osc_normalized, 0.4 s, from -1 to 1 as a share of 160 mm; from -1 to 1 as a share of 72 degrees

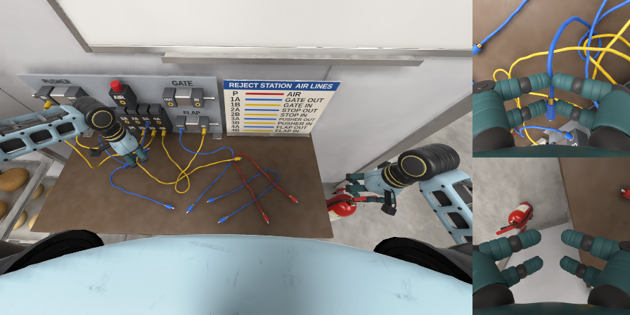R 288 -386 131, 0 0 -100, 29 96 0, 20, tips 19 -18 109, 19 18 109, -19 18 109, -19 -18 109. L 406 352 121, -2 -4 -100, 79 61 -4, 0, tips 19 8 107, 19 -7 107, -19 -12 107, -19 11 107. Base. Head 1 62. Camera 116 2 676, 47 1 -88, 2 -100 0

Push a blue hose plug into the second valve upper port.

[0.000, 0.000, 0.000, 0.000, 0.000, 0.000, 0.64, 0.000, 0.000, 0.000, 0.000, 0.000, 0.000, 0.000, 0.000, 0.000, 0.000, 0.000, 0.000, 0.211, 0.140, 0.161, -0.020, 0.004, 0.445, 1.00, 0.000, 0.000, 0.000, 0.000, 0.000, 0.000, 0.000, 0.000, 0.000, 0.000, 0.000, 0.000, 0.000, 0.000, 0.000, 0.000, 0.000]
